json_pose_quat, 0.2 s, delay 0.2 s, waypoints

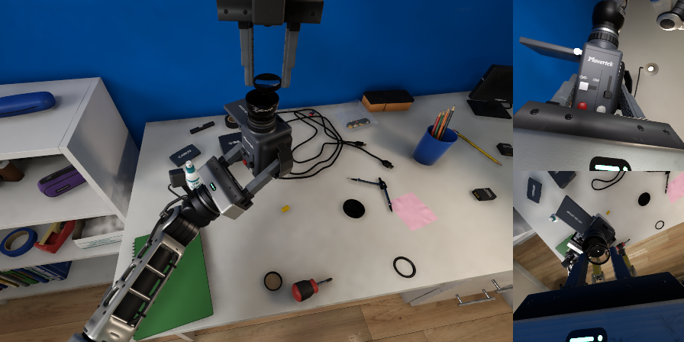R 433 6 384, -1 0 -100, -4 -100 0, 39. L 431 9 235, 51 -73 47, -82 -58 -1, 68. Base. Head 3 50. Camera 117 5 558, 64 3 -77, 5 -100 0
{"right": {"position": [0.433, 0.006, 0.384], "rotation": [0.002, 1.000, -0.018, -0.006], "gripper": 0.039}, "left": {"position": [0.431, 0.009, 0.235], "rotation": [0.393, 0.457, -0.241, 0.761], "gripper": 0.068}, "base": [0.000, 0.000, 0.000], "head": [0.053, 0.873]}

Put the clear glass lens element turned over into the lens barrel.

{"right": {"position": [0.435, 0.013, 0.376], "rotation": [-0.003, 1.000, -0.008, -0.003], "gripper": 0.033}, "left": {"position": [0.431, 0.008, 0.236], "rotation": [0.393, 0.455, -0.241, 0.762], "gripper": 0.057}, "base": [0.000, 0.000, -0.001]}
